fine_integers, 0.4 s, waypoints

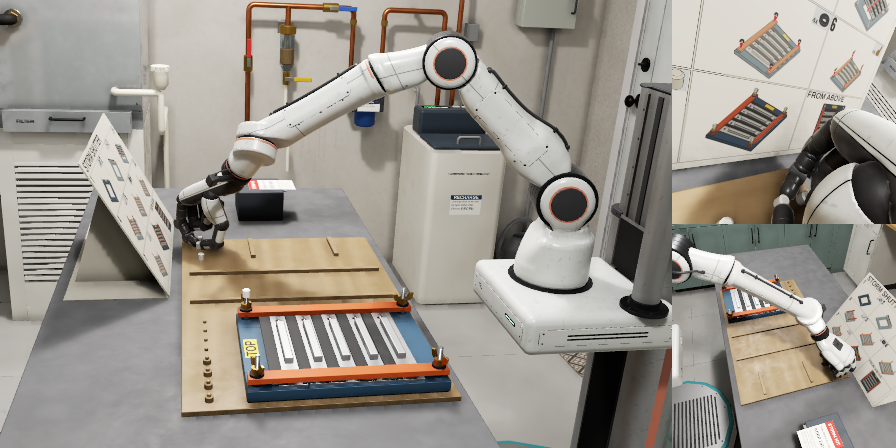R 769 -238 5, 0 0 -100, 71 -71 1, 0, tips 24 52 153, 26 80 155, 9 62 93, -14 58 83, -30 58 75. Base. Camera 796 1361 645, -19 -92 -34, -98 18 5
76890,-23778,534,28998,11972,38,0,2437,5192,15347,2604,7978,15513,940,6179,9331,-1373,5797,8321,-3040,5805,7537,0,0,0

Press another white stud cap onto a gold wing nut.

76460,-21491,3423,29015,11968,-9,0,2537,5496,15252,2696,7689,15460,941,6383,8909,-1473,6031,7995,-3050,5939,7239,-1,-5,1
